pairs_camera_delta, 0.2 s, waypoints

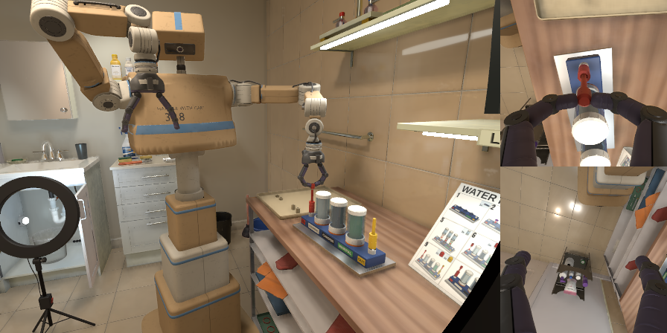R -291 -120 798, 2 98 22, 86 -13 49, 126, tips 0 -74 146, 0 74 147. L 245 81 1060, 2 98 22, 96 -8 28, 12, tips 0 15 129, 0 -13 130. Base. Camera 1286, -2 -98 -22

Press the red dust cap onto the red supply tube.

R: position x=+0 y=+0 z=+0 rotation rx=+0.0 ry=+0.0 rz=-0.1 index index_x=+0 index_y=+0 index_z=+0 | L: position x=+0 y=+14 z=+4 grip=-12 thumb thumb_x=+0 thumb_y=-5 thumb_z=-3 index index_x=+0 index_y=+9 index_z=-5 | base forward=-1 left=+0 turn_left=+0.0
